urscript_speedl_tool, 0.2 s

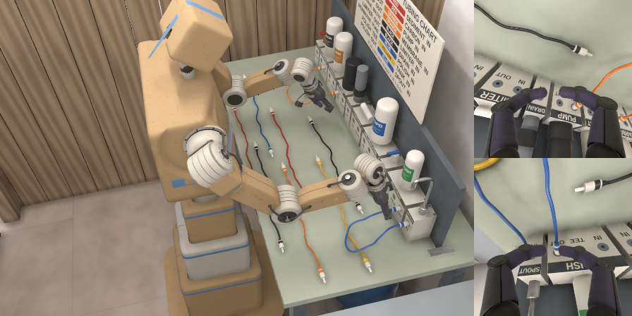R 385 1337 959, 37 93 5, -1 -5 100, 17, tips 0 -18 129, 0 16 130. L 239 1326 1426, 40 91 14, -59 13 79, 17, tips 0 17 130, 0 -16 130. Base. Camera 1428, -5 74 67, 100 7 0

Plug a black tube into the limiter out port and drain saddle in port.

speedl(in_tool([0.133, 0.173, -0.073, 0.06, -0.16, 0.63]), a=5) # right
rq_move(220) # right
set_thumb([0.000, 0.000, 0.000]) # right
set_index([0.000, 0.000, 0.000]) # right
speedl(in_tool([-0.001, 0.002, 0.001, 0.00, 0.00, 0.00]), a=5) # left
rq_move(221) # left
set_thumb([0.000, 0.000, 0.000]) # left
set_index([0.000, 0.000, 0.000]) # left
set_base([0.000, 0.000, 0.00])
